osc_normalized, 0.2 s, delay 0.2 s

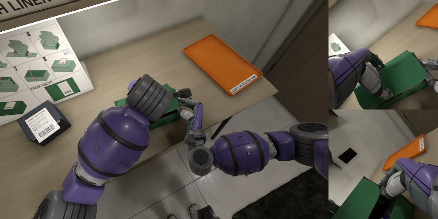R 479 -93 1003, 92 34 -18, 35 -94 0, 2, tips 15 35 125, 20 51 126, 4 53 125, -12 49 121. L 484 11 1042, 0 0 -100, -100 -1 0, 65, tips 15 -7 124, 21 -87 125, 4 -87 125, -12 -87 121. Base. Camera 213 61 1500, 44 -17 -88, -39 -92 -1

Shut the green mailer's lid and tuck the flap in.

[0.000, 0.000, 0.000, 0.000, 0.000, 0.000, 0.71, 0.000, -0.038, 0.001, -0.001, 0.051, -0.003, 0.000, 0.038, 0.003, 0.001, 0.043, 0.000, 0.000, 0.000, 0.000, 0.000, 0.000, 0.000, -0.35, 0.000, 0.000, 0.000, 0.000, 0.000, 0.000, 0.000, 0.000, 0.000, 0.000, 0.000, 0.000, 0.000, 0.000, 0.000]
